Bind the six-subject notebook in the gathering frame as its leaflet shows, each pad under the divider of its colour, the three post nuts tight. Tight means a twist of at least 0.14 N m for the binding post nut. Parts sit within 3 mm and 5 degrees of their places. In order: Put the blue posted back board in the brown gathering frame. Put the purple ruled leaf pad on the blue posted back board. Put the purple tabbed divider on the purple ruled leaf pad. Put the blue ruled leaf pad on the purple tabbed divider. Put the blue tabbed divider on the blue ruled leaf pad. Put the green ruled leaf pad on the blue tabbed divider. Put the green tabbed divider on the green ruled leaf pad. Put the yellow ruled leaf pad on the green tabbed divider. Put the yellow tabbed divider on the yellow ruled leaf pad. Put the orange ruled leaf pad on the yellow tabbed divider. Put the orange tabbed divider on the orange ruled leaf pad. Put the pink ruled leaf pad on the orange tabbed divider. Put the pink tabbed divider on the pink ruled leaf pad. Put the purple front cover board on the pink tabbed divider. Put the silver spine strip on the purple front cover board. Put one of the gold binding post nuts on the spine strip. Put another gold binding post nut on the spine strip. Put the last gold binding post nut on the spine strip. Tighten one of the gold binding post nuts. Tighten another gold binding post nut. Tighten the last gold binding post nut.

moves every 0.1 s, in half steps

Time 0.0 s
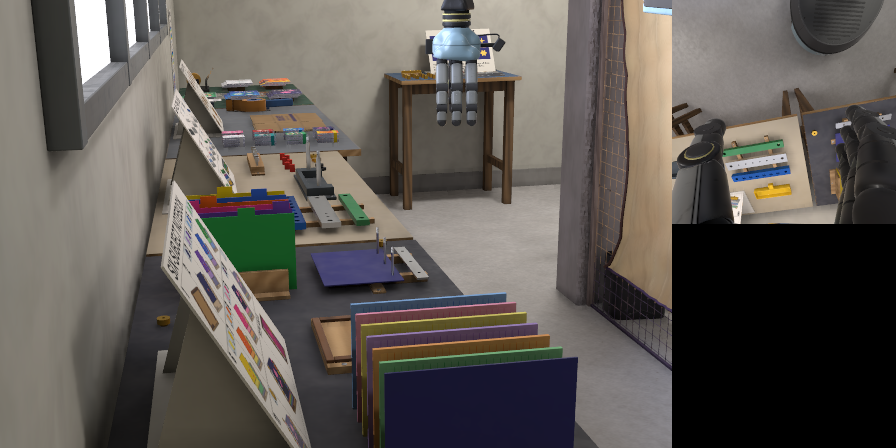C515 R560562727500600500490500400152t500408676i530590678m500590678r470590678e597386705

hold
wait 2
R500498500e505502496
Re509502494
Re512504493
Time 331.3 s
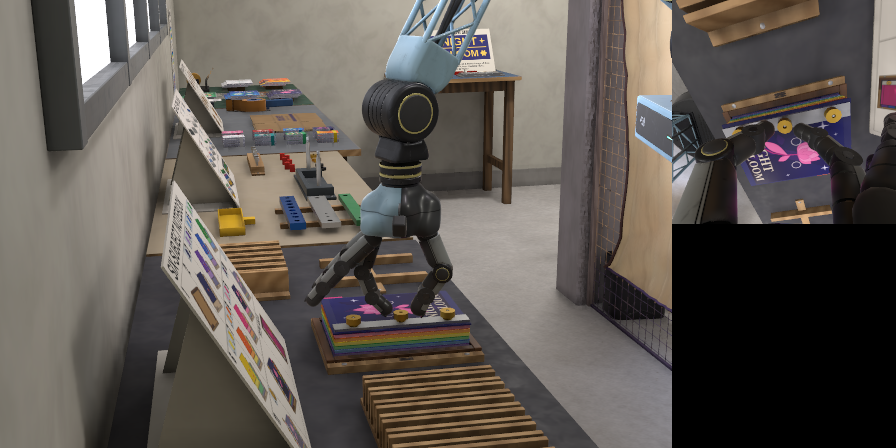C515 R518608552500600500400500503025t500475676i530625657m500523678r470625657e579446583

R501500498498384499500
R500500500498386499500
R500500500499386502500
R500500500499384502500
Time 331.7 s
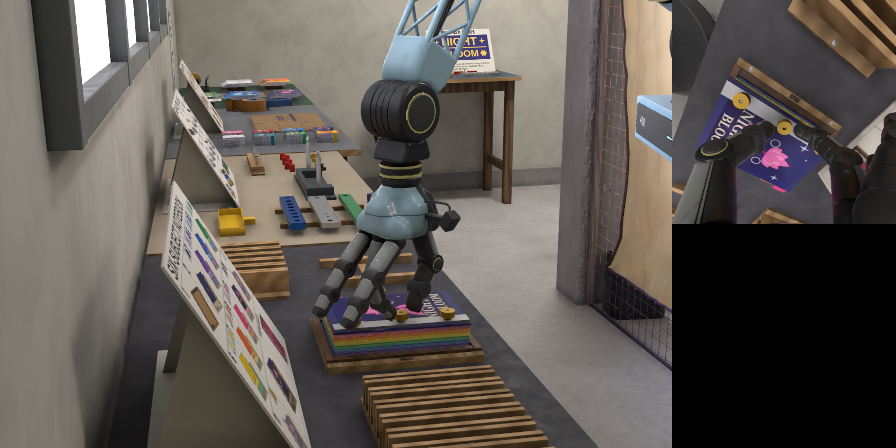C515 R518608552500600500423500436025t500475676i530625657m500523678r470625657e573446594

R502500501498384499500
R499500502498386499500
R499500502500390500500
R500500500500392500500
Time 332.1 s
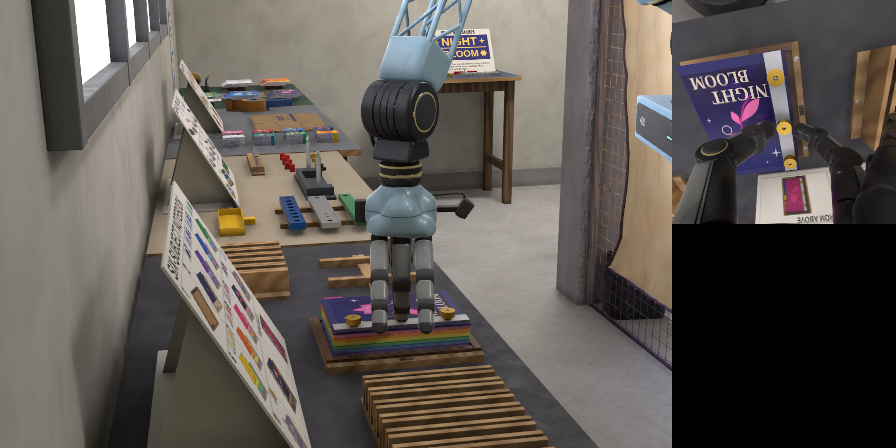C515 R519608552500600500505500400025t500475676i530625657m500523678r470625657e567448605

R500500500500394500500
R499502502498394499500
R500502500498394499500
R500502500498396499500
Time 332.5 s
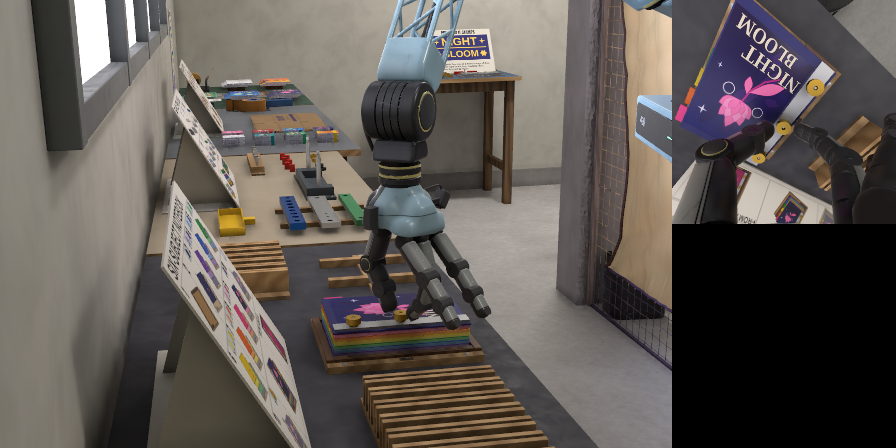C515 R518608552500600500566500425025t500475676i530625657m500523678r470624657e561453615

R500502500499398502500
R500504500499400502500
R500504500500402500500
R500506500500406500500
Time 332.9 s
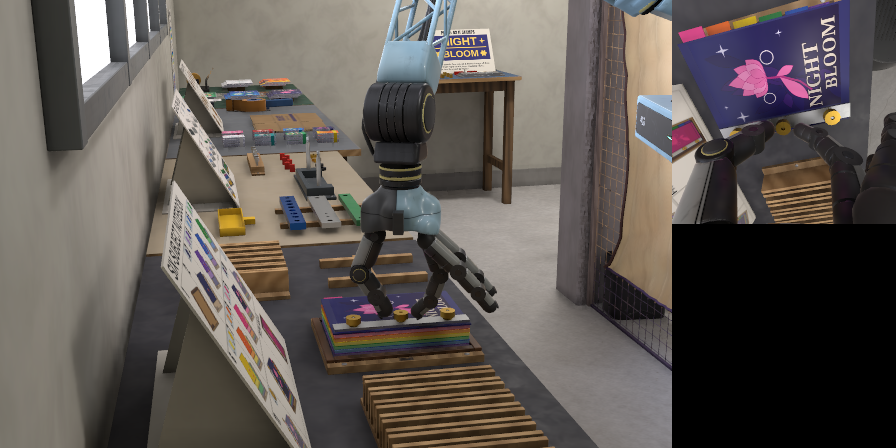C515 R518609552500600500600500496025t500475676i530625657m500523678r470625657e557458624

R500502500500434500500
hold
hold
hold
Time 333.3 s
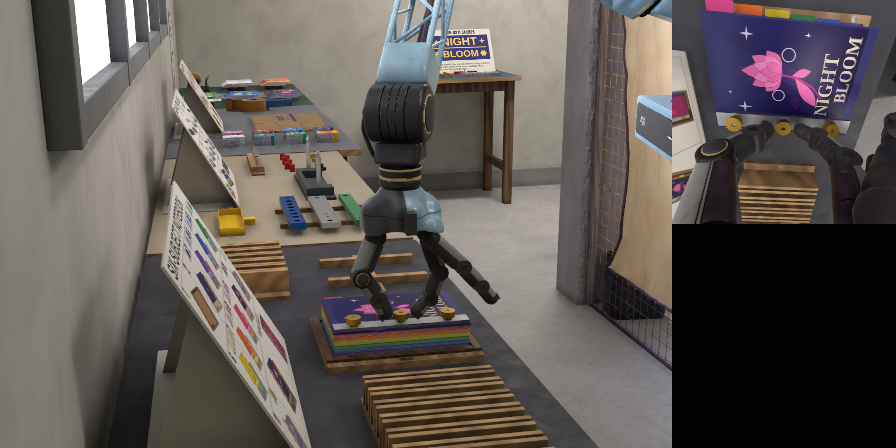C515 R518609552500600500599500517025t500475676i530625657m500523678r470625657e555461627

Rt500503500m500497500
Rt500505500m500494500
hold
Rt500505500m500494500
Rt500502500m500497499
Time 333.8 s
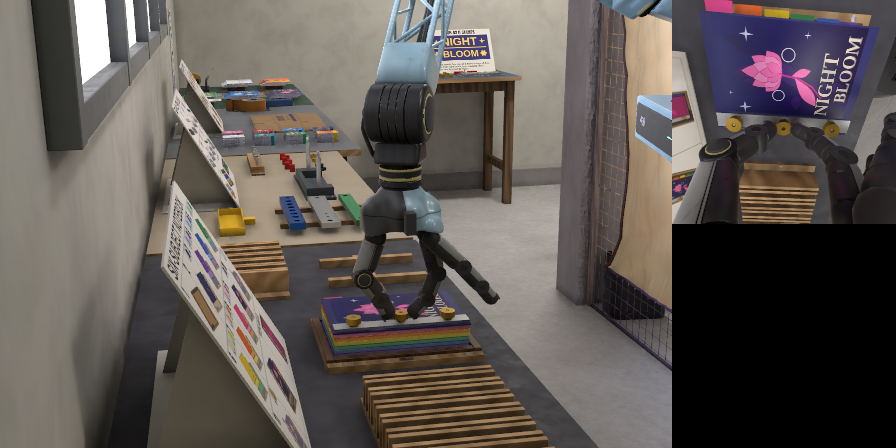C515 R518609552500600500599500517016t500479676i530625657m500519679r470624657e555461627

Rt500510496i500496504m500484493r500496504
Rt500517492i500493506m500473487r500493506
Rt500522490i500493506m500468483r500493506
Rt500520491i500492506m500469484r500492506
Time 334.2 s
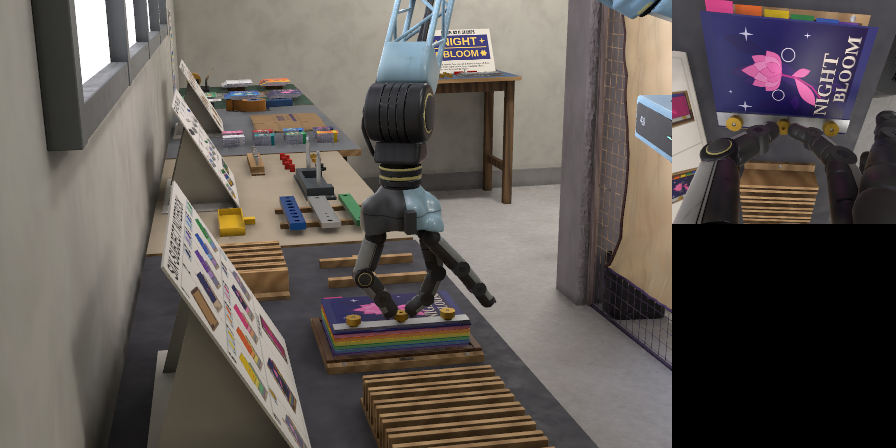C515 R519608552500600500599500517000t500487673i530618662m500510675r470618663e555460627

R502502501t500517493i500492506m500472487r500492506
R499508502i500492506m500478489r500492506
R499508502498500499500i500492505m500477489r500492505
Rt500512495i500492505m500476488r500492505
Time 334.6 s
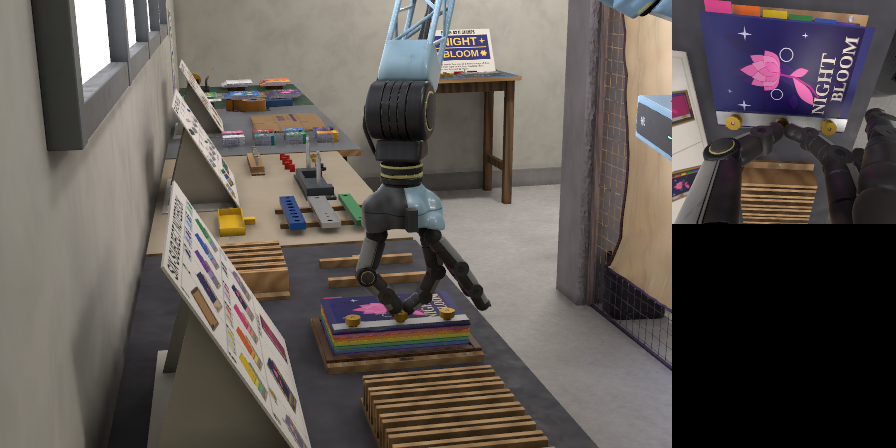C515 R519608552500600500599500517000t500487672i530608669m500510675r470608670e555460628

Ri500492505r500493504
Ri500492505r500493504
R499508502
R499506502r500495502
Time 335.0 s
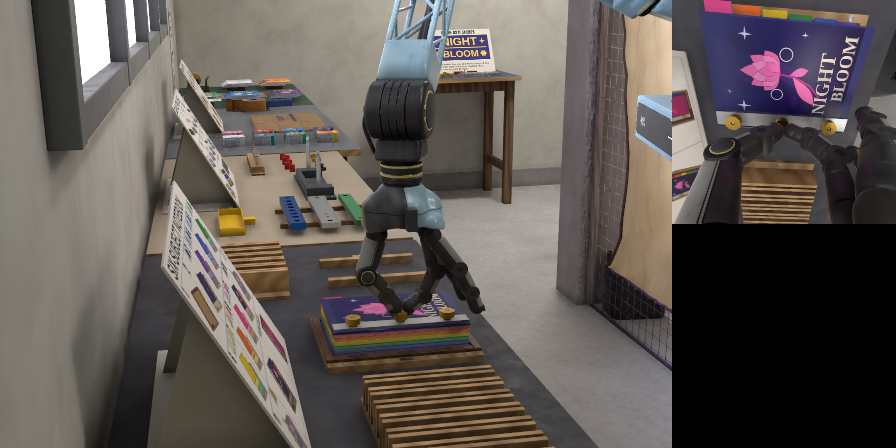C515 R519608552500600499599500517000t500487673i530600674m500510675r470601674e555460628

R499504502500506500500
R499504502500518500500t500513494r500496502
R500504500500534500500m500476487r500496502
R500506500500552500500
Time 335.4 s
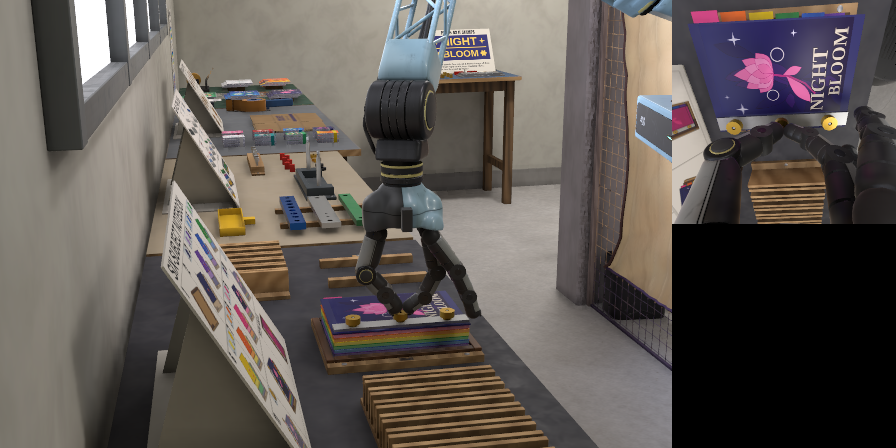C515 R519608552500600499600500500000t500487673i530599675m500510675r470596676e556459627

R498506499501570498500
R499508502501586498500
R499508502501598498500
R499508502501602498500
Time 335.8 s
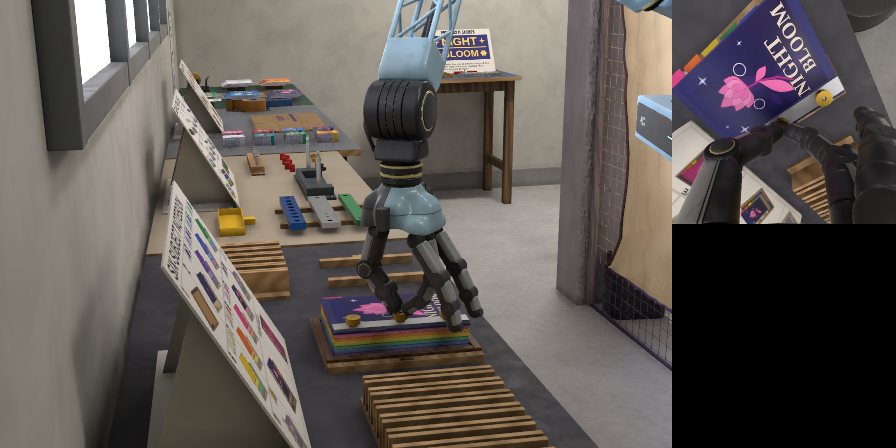C515 R519608551500600499581500442000t500487673i530599675m500510675r470595676e560454619

R499508502501604498500
R501508503501606498500
R501508503501608498500
R502510504501610498500
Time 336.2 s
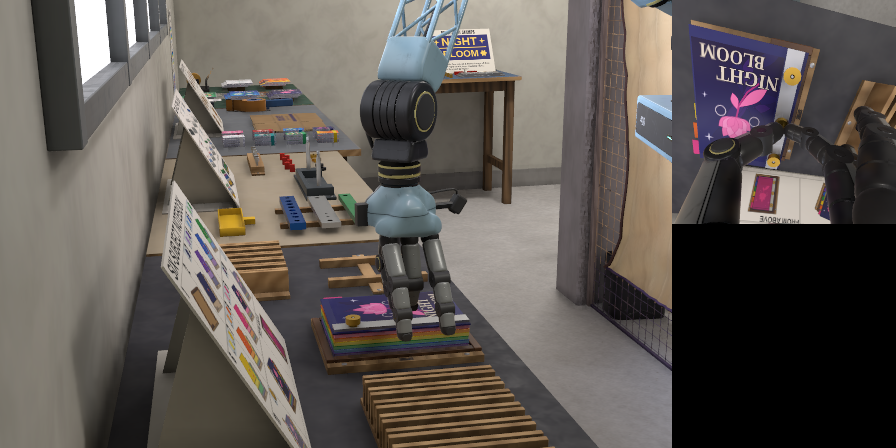C515 R518608551500600499520499402000t500487673i530599675m500510675r470595676e565450609

R502510504501612498500
R502510504501612498500
R504510505501614498500
R505510503501614498500
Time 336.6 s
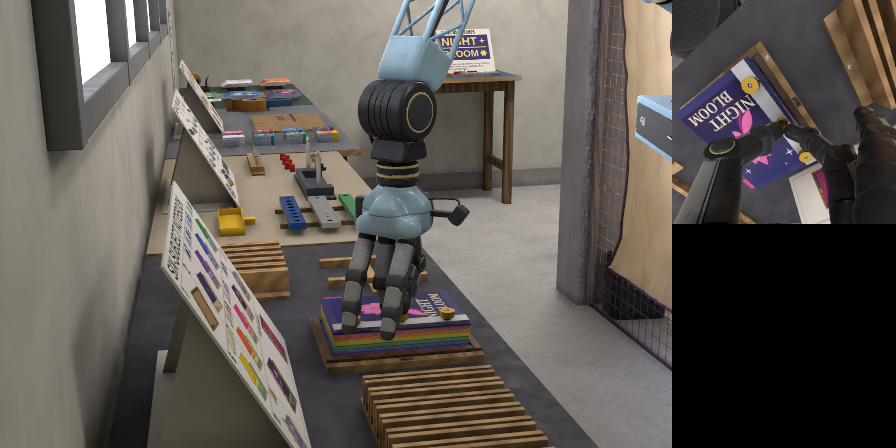C515 R517608551500600499452499412000t500487673i530599675m500510675r470595676e570447599

R505510503501616498500
R505510503501618498500
R506510502501620498500
R506510502501620498500
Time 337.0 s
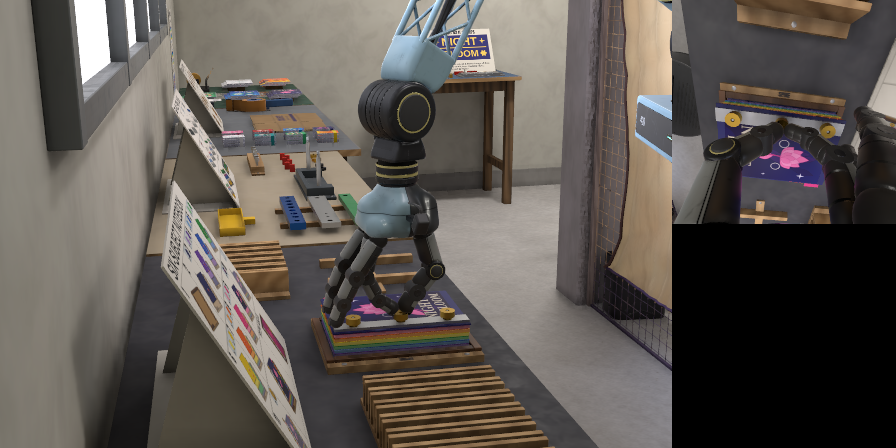C515 R517608552500600499401500487000t500487673i530599675m500510675r470595676e576446588

R506510502501620498500
R507510500501618498500
R507510500501618498500
R507510500501616498500
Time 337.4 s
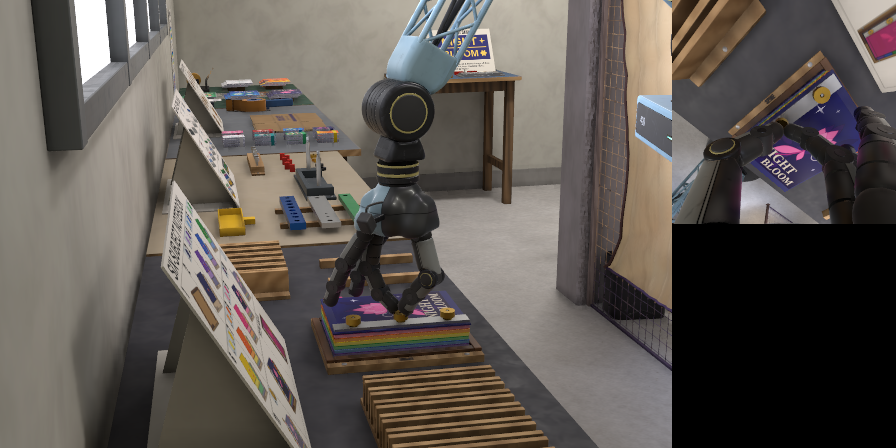C515 R518608552500600499424501565000t500487673i530599675m500510675r470595676e582446578

R507510497501616498500
R507510497501614498500e527516446
R507510497501614498500e527518446
R504510498501612498500e527520446
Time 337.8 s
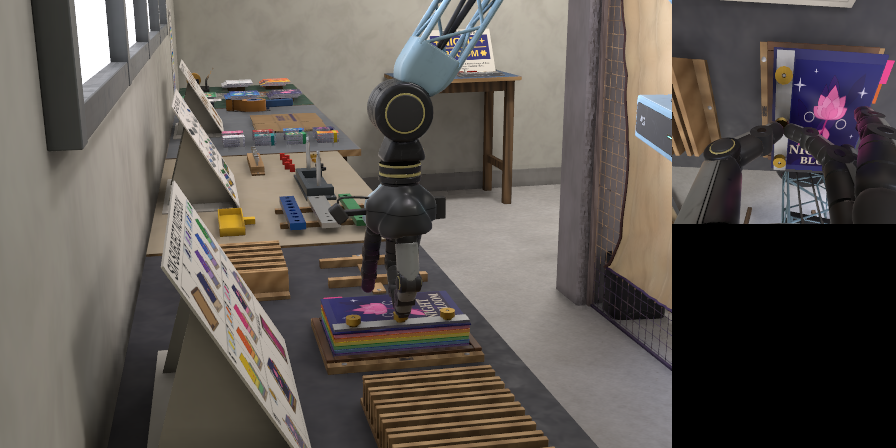C515 R518608552500600499495501600000t500487673i530599675m500510675r470595676e588448568

R504510498503610499500e528524444
R504510498503608499500e529526447
R502510497501606498500e529528447
R502512497501604498500
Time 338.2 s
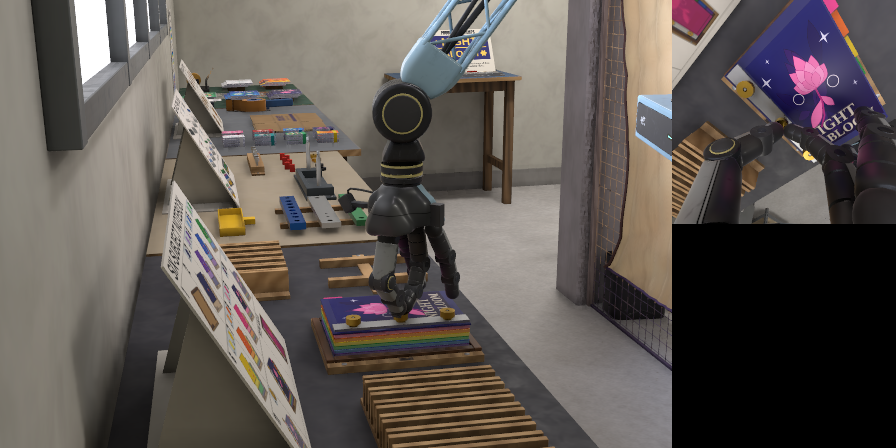C515 R519608552500600499565501576000t500487673i530599675m500510675r470595676e595452558

R501512498501602498500
R501512498503600499500
R500512500502580501500
R502510501500552500500
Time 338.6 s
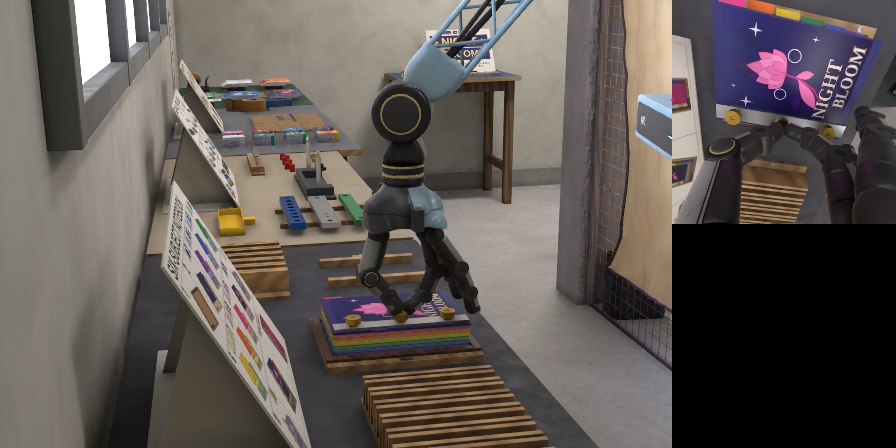C515 R519608551499600499597501524000t500487673i530599675m500510675r470595676e600456549

R501510503501526498500
R501510503501510498500
hold
hold
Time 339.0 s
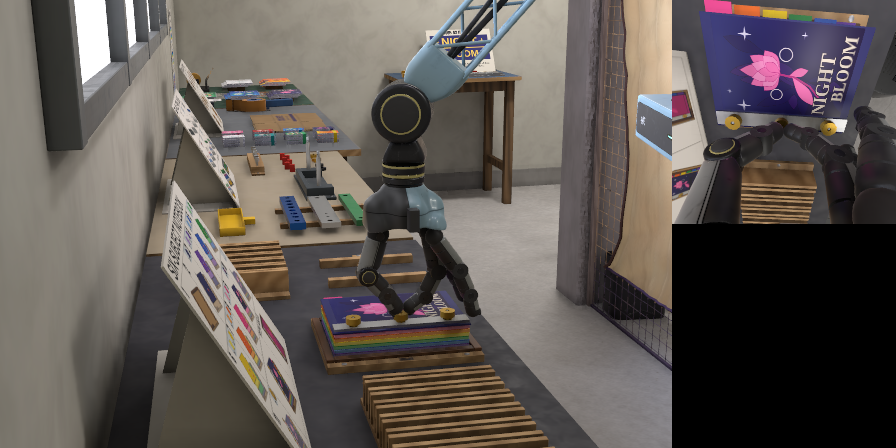C515 R519608551499600499599501517000t500487673i530599675m500510675r470595676e601457548

R501508503t500512494i500501499m500478488r500501499
R498506503t500504498i500510494m500489494r500512494
R498502503t500493502i500519487m500505501r500524485
R498500503501494498500t500488503m500513503r500522486
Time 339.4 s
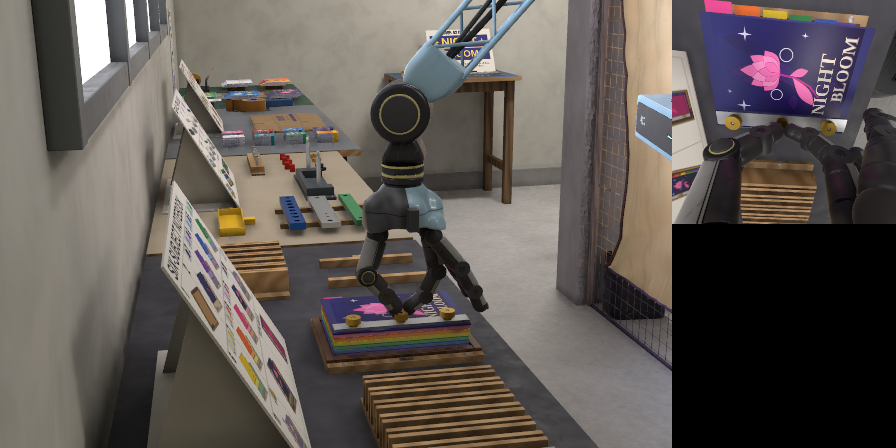C515 R519608551500600500598500517001t500486673i530612667m500511675r470610668e601457548

R496500502500460500500t500486503i500515489m500515503r500516489
R497502501500422500500t500486503i500510492m500510502r500510492
R499500502500402500500r500506495
R500498500500398500500t500498500
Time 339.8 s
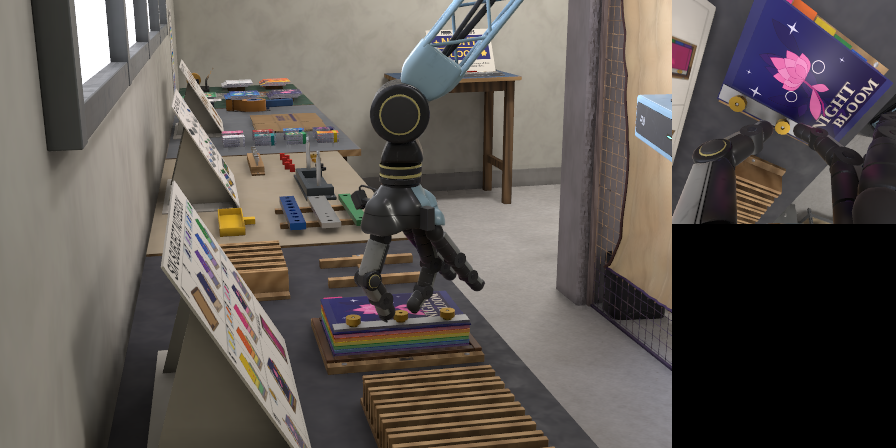C515 R519608552500600500581500559027t500473676i530623659m500523678r470622660e597454553

R501500498498398499500t500502500i500503497r500504496
R500500500498396499500
R501500503500394500500
R500498500499392502500r500504496
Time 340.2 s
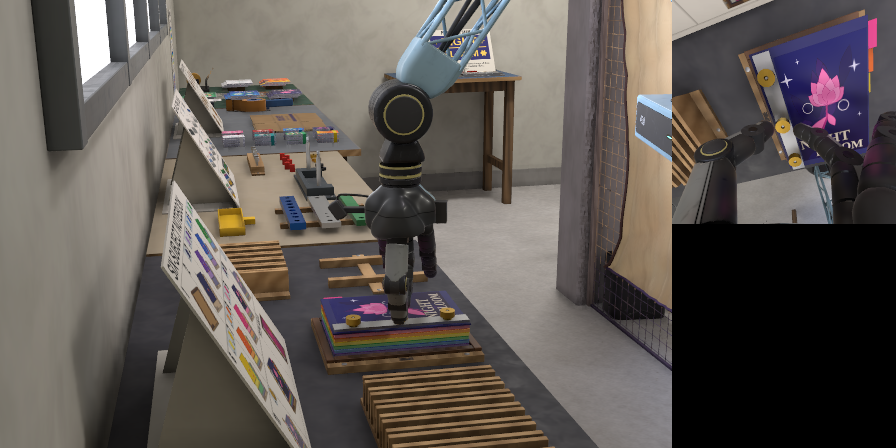C515 R519608552500600500510500600025t500474676i530622659m500523678r470622660e591450562

R501500498498392499500
R500500500498390499500
R500500500498390499500
R502500501499388502500
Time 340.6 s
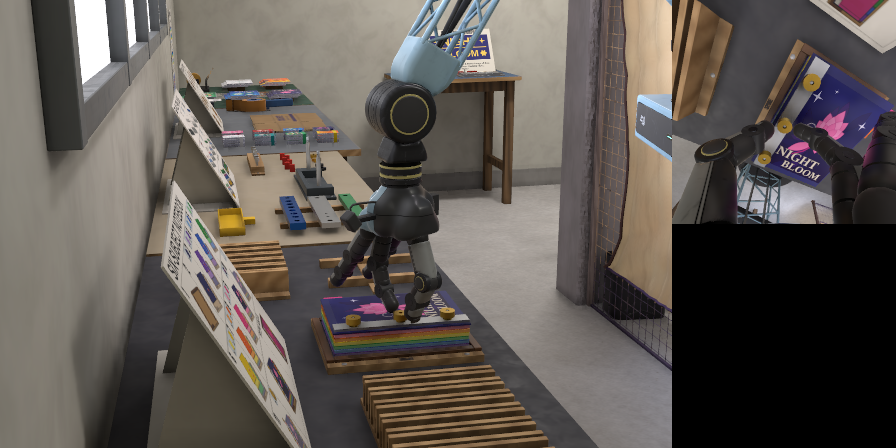C515 R519608551500600500444500583025t500475676i530622659m500523678r470622660e585447573

R502500501500386500500
R500500500498384499500
R499500502498384499500
R499500502498384499500
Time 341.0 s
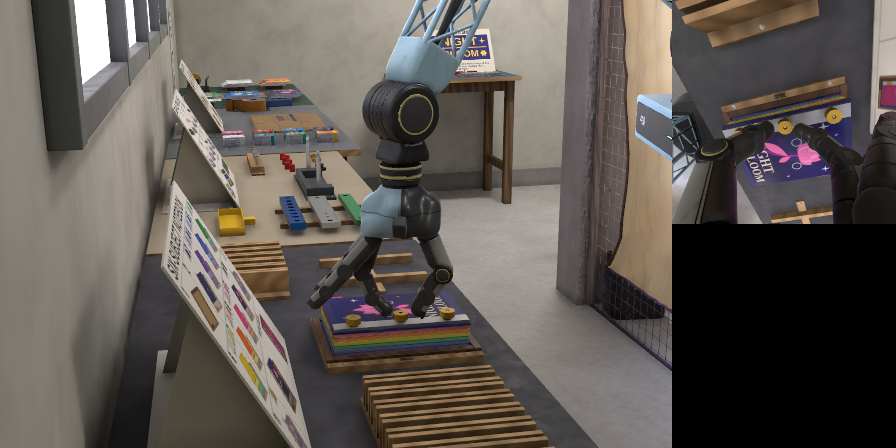C515 R519608552500600500400500504025t500475676i530622659m500523678r470622660e579446583

R500500500500384500500
R500500500500384500500
R500500500498384499500
R499500502498384499500
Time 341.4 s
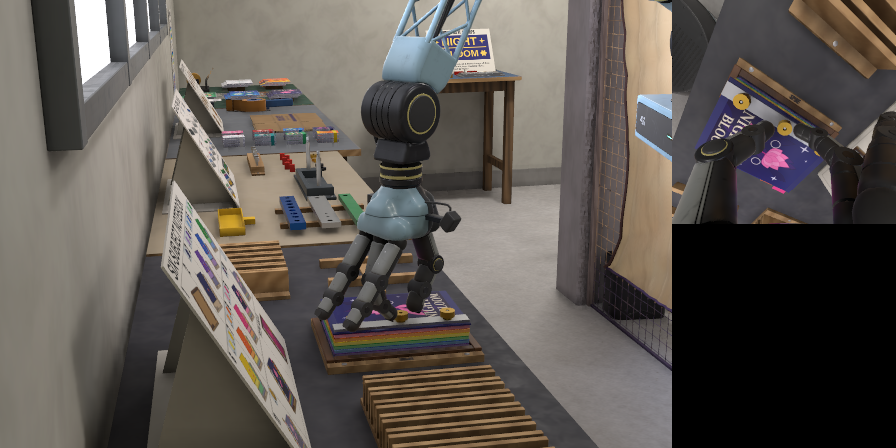C515 R519608552500600500431500428025t500475676i530622659m500523678r470622660e573446594

R499500502498386499500
R502502501498388499500
R502500501499388502500
R500500500499390502500
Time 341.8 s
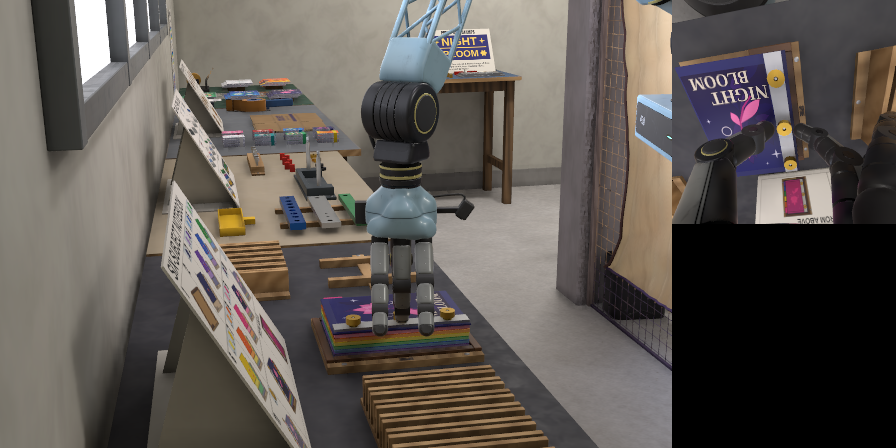C515 R519608552500600500505500400025t500475676i530622659m500523678r470622660e567449605

R500500500500394500500
R500502500498396499500
R500502500498396499500
R499500502500396500500
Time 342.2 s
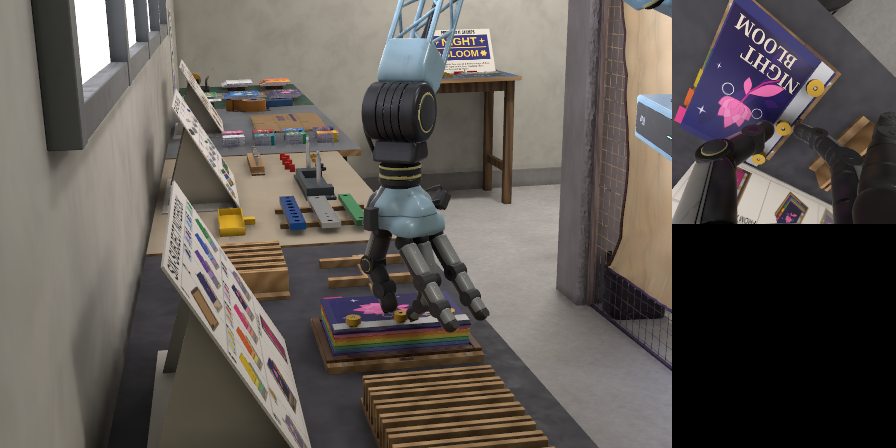C515 R519608552500600500572500431025t500475676i530622659m500523678r470622660e561453615

R500502500499396502500
R498504499499398502500
R502504501500402500500
R500504500500406500500
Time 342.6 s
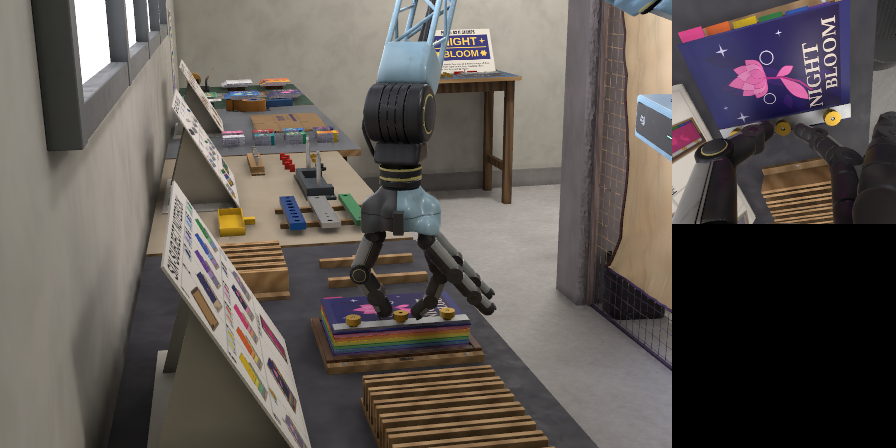C515 R518609552500600500600500496025t500475676i530622659m500523678r470622660e556458624

R500504500498436499500
R500502500498472499500
hold
hold
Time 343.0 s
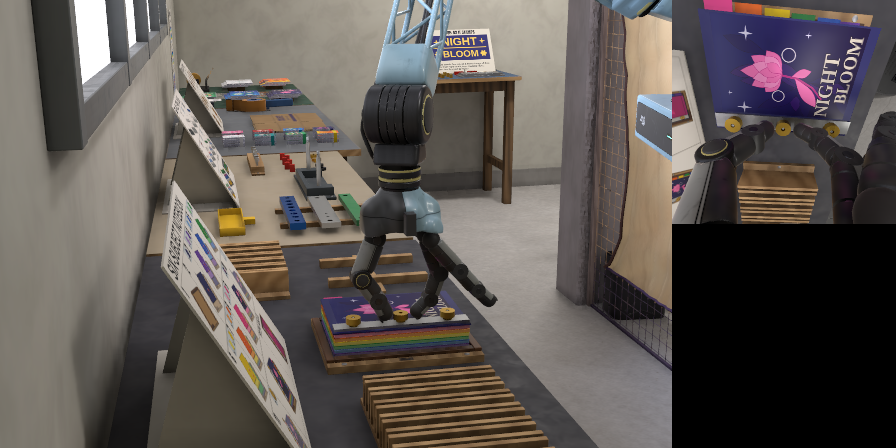C515 R518610552500600500598500517025t500475676i530622659m500523678r470622660e554461628

Rt500501500i500503497m500499500r500503497
Rt500504500m500496500
Rt500505500m500495500
Rt500505500i500503497m500495500
Rt500499500m500495500
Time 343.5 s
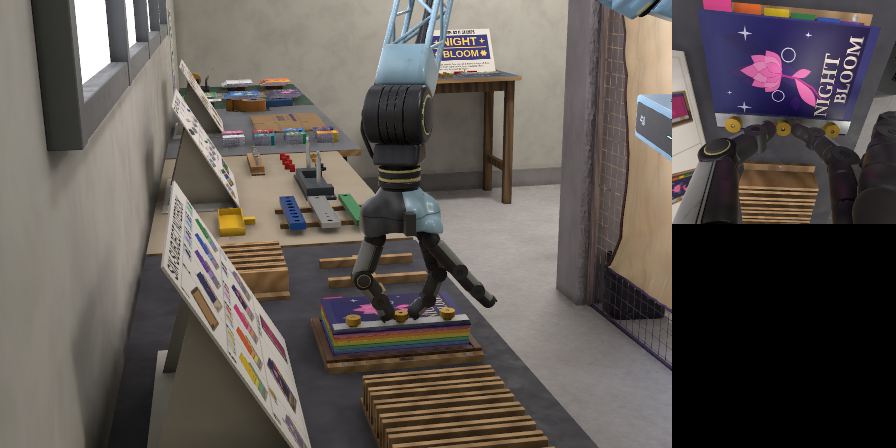C515 R518610552500600500599500517018t500478676i530621660m500519678r470621661e554461628

Rt500501500m500499500
Rt500508497i500502498m500490496r500503498
Rt500517493i500499501m500479490r500499501
Rt500523490i500495504m500469484r500495504
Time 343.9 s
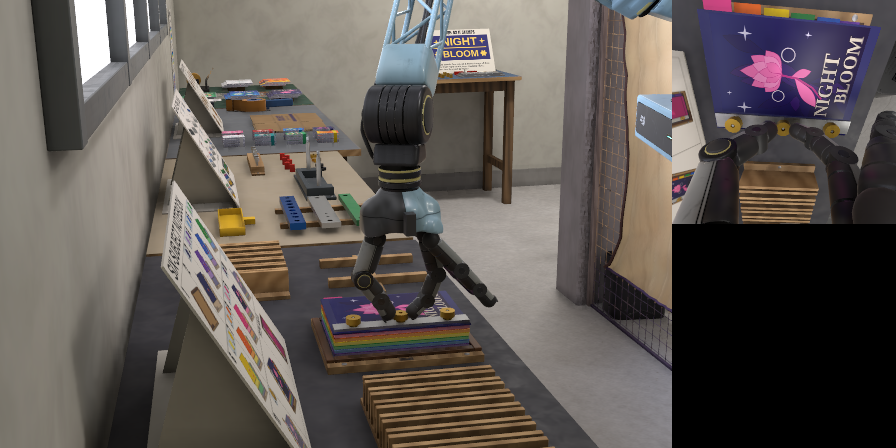C515 R518610552500600500599500517014t500480675i530619662m500517677r470621660e554461628

Ri500493506r500492506
R503498499i500492506r500492506
Rt500519492i500493505m500471486r500492506
Rt500511496m500479490r500492505
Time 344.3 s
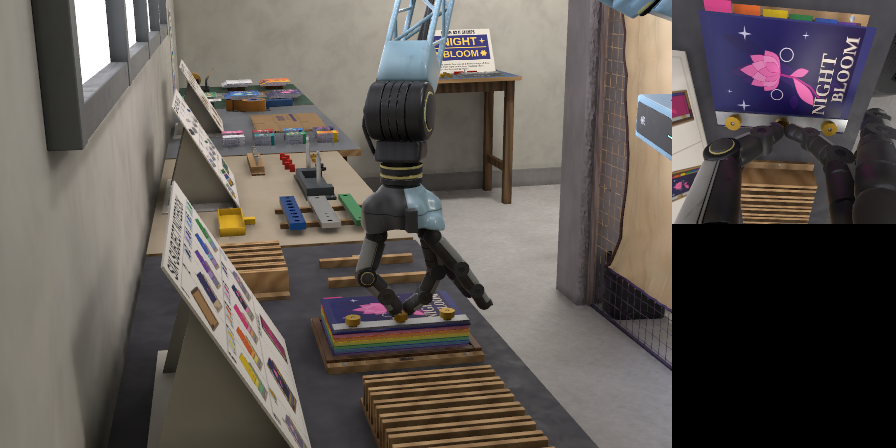C515 R519608552500600500599500517000t500488672i530608670m500510675r470611668e555460628

R499508502500500500500t500511495m500478489r500493505
hold
Rt500512494i500502499m500476488r500495503
R497506501r500499500
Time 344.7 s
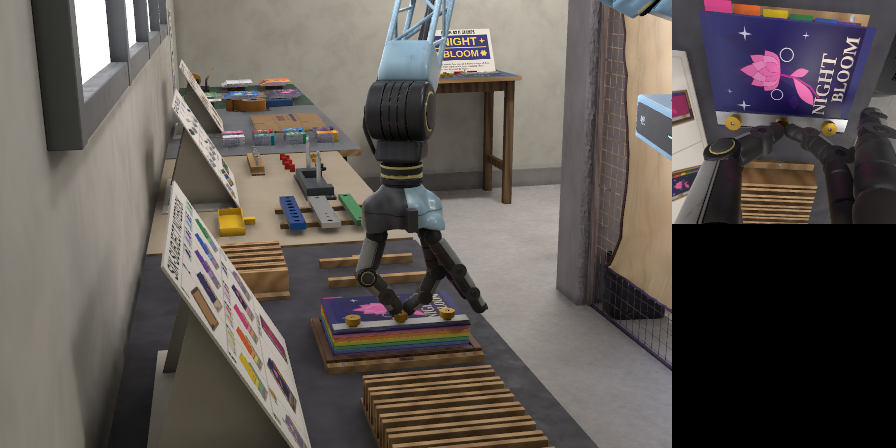C515 R519608552500600499599500517000t500488672i530606671m500510675r470605672e555460628

R498504499500502500500
R498502499500512500500r500498501
R498502499500524500500r500495502
R498504499500544500500
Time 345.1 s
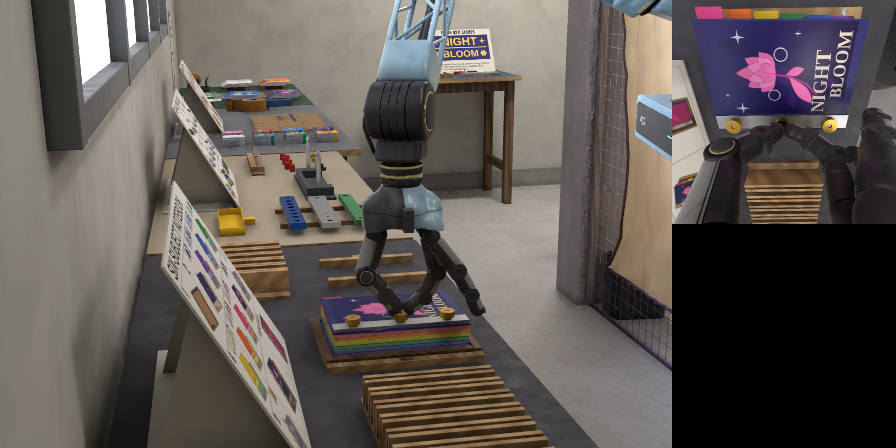C515 R519608552500600499600500505000t500487673i530608670m500510675r470601674e555459627

R498504499500562500500t500513494r500496502
R498506499500580500500r500495502
R498506499501592498500
R497508501501600498500
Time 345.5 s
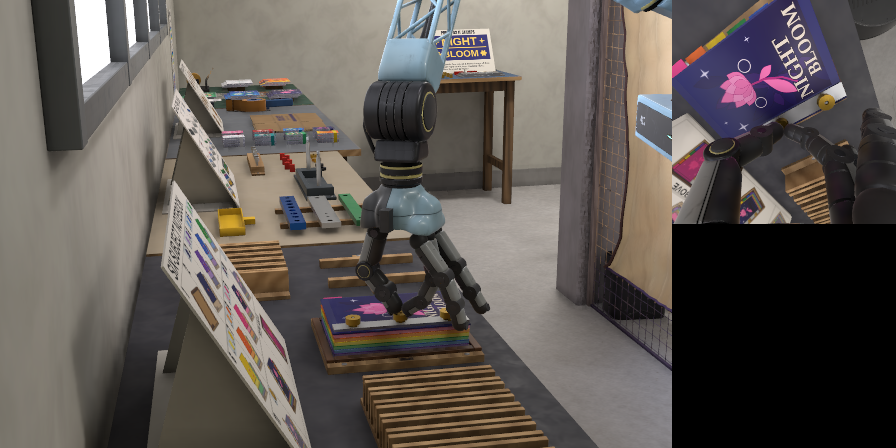C515 R519608551500600499586499450000t500487673i530608670m500510675r470596676e559455620

R499508502501604498500
R499508502502604501500
R499508502503606499500
R501508503501608498500
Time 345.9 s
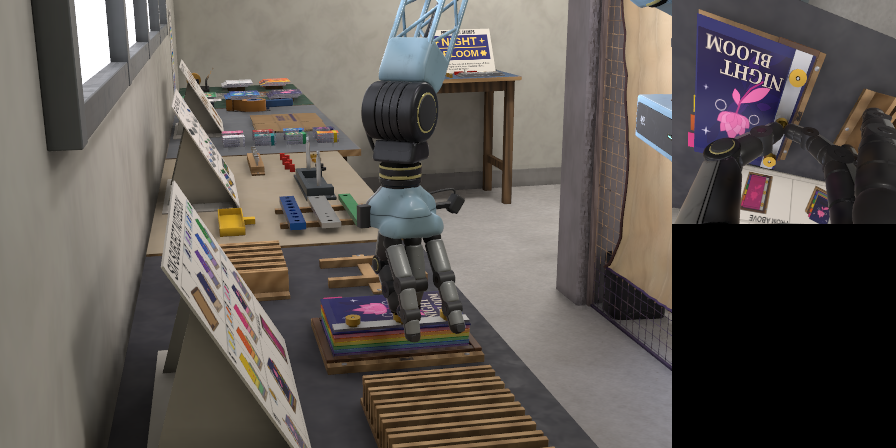C515 R518608551500600500530500404000t500487673i530608670m500510675r470595676e564451610

R501508503501612498500
R502508504500612500500
R502510504500614500500
R502510504501614498500
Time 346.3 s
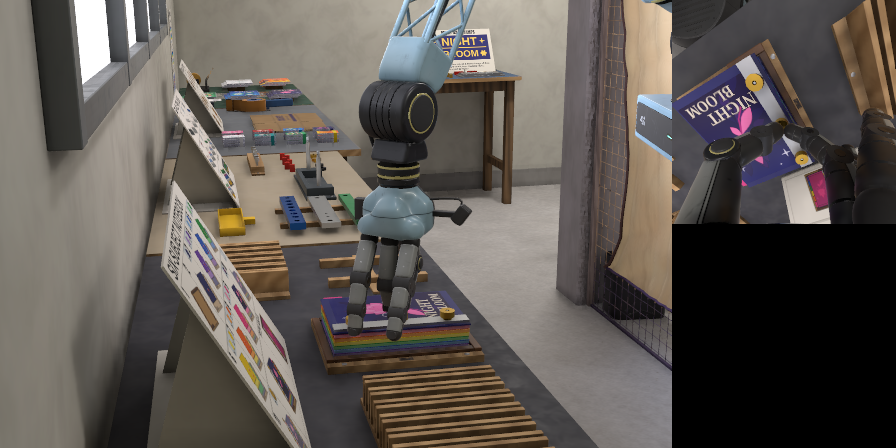C515 R517608551500600499452499412000t500487673i530608670m500510675r470595676e569448600

R503510502501616498500
R505510503501618498500
R505510503500618500500
R505510503501618498500
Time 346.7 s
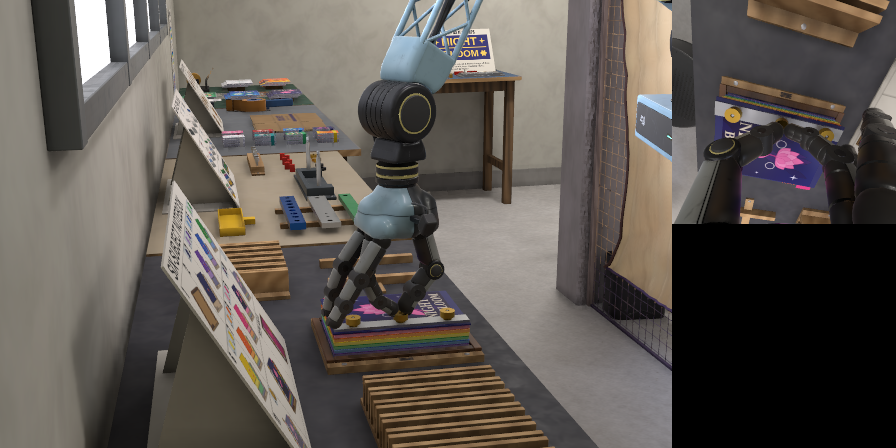C515 R517608552500600499403499476000t500487673i530608670m500510675r470595676e575446590

R506510502501620498500
R506510502501620498500
R507510500503620499500
R506510499503618499500
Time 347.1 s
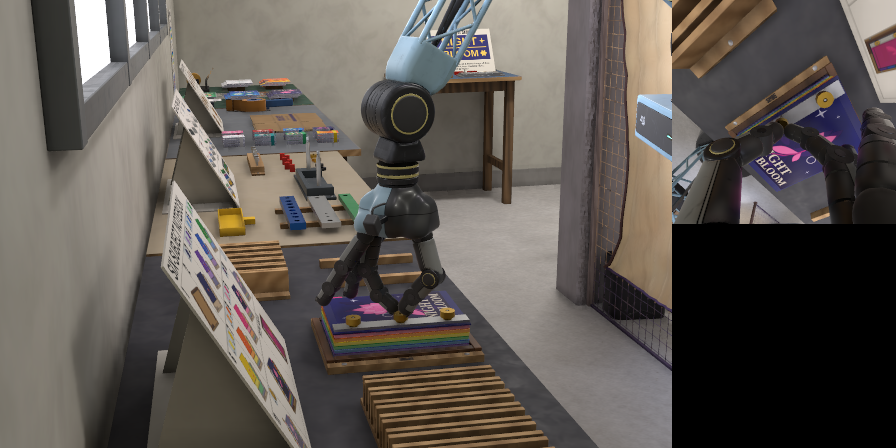C515 R518608552500600500418500557000t500487673i530608670m500510675r470595676e581446579

R506510499501616498500
R506510499500614500500
R506510499501614498500
R505510496501612498500
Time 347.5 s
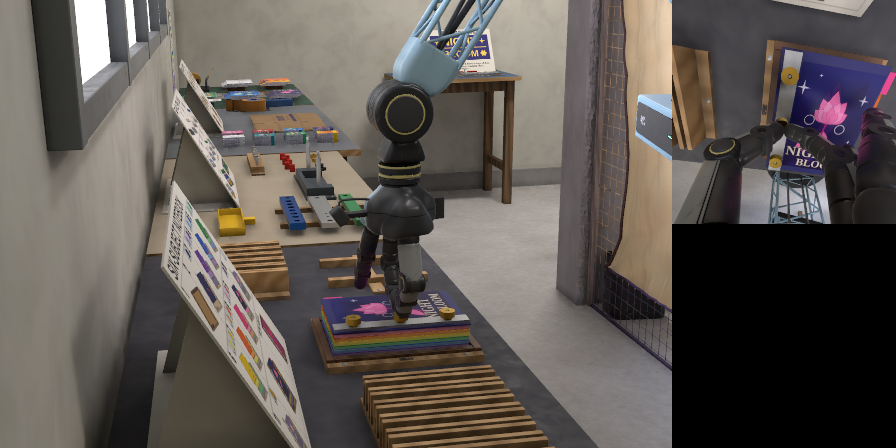C515 R518608552500600499485501599000t500487673i530608670m500510675r470595676e588448568

R504510498501610498500
R504510498502610501500
R502510497502608501500
R502510497501606498500
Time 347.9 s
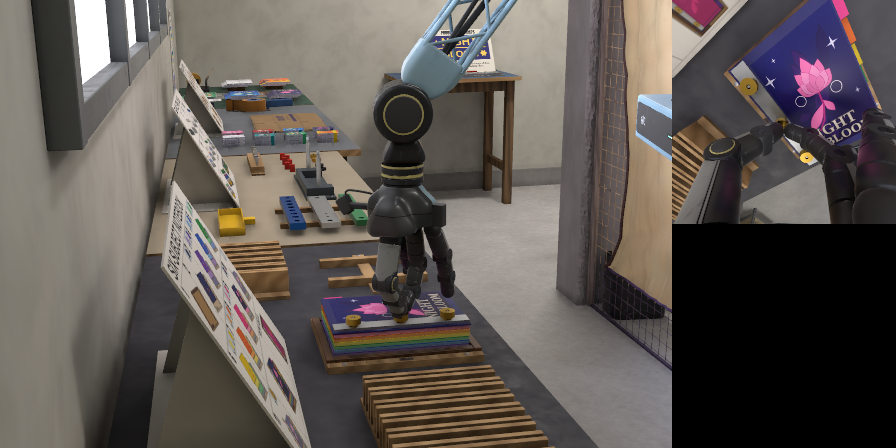C515 R519608552500600499558501582000t500487673i530608670m500510675r470595676e594452558

R501510498501602498500
R501510498501602498500
R501510498502590501500
R500510500500566500500
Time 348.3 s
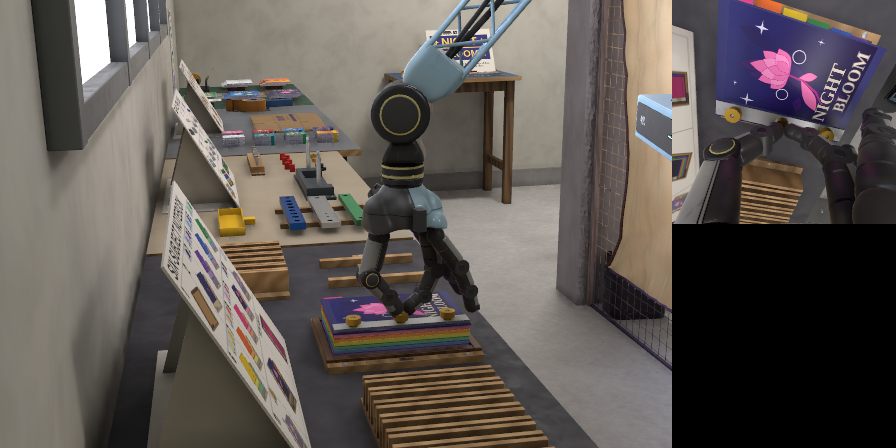C515 R519608551500600499594500534000t500487673i530608670m500510675r470595676e600456549

R500510500500540500500
R499510502501518498500
hold
hold
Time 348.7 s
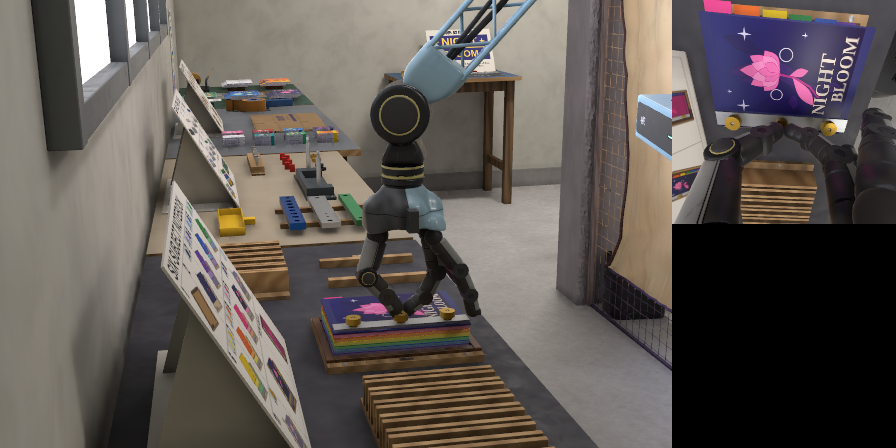C515 R519608551500600500599500517000t500487673i530608670m500510675r470595676e601458547

R499508502
R499506502t500509496i500503498m500483491r500505498
R499502502t500498500i500507494m500497498r500518490
R496500502500494500500t500489502i500514489m500510502r500519489
R496500502500460500500t500487503i500512490m500514503r500520487
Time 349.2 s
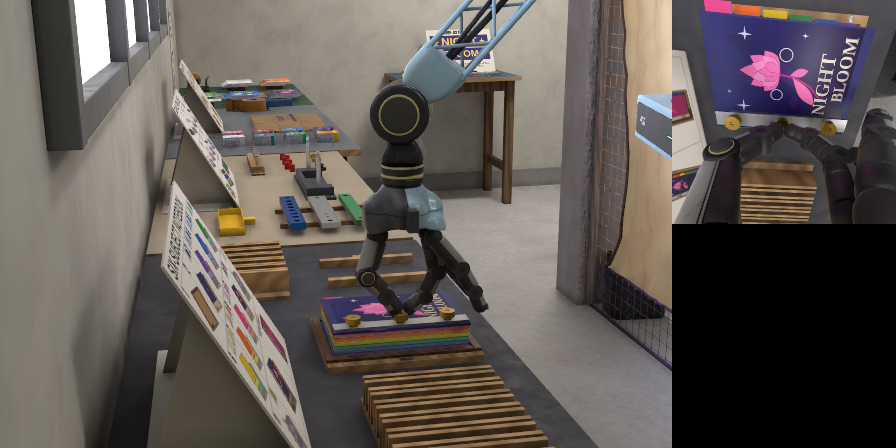C515 R519608551500600500599500517000t500487673i530611668m500510675r470606671e601458547

R497500501500422500500t500486504i500512490m500515504r500514489
R499500502500402500500t500489503i500509492m500507502r500510492
R500498500500398500500t500497501i500505496
R500500500500398500500t500501500i500505496m500499500
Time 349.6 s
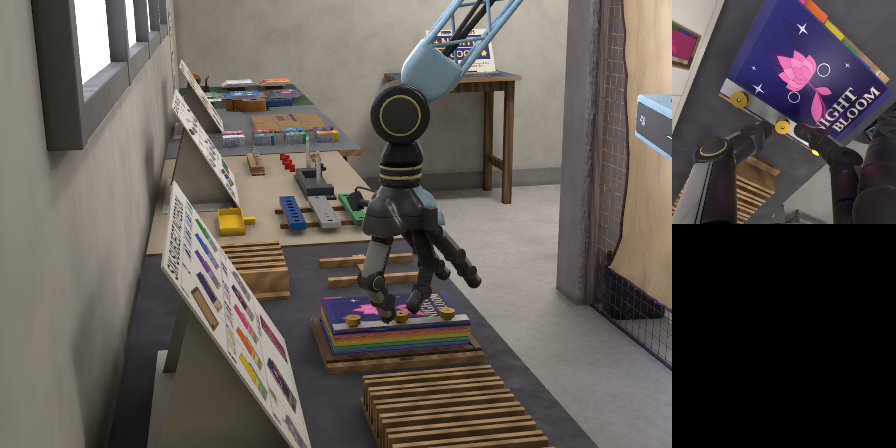C515 R519608552500600500569500572028t500472677i530622659m500524678r470624657e596453555

R500498500498396499500i500502498
R500500500498394499500
R499500502498392499500i500502498
R500500500499392502500
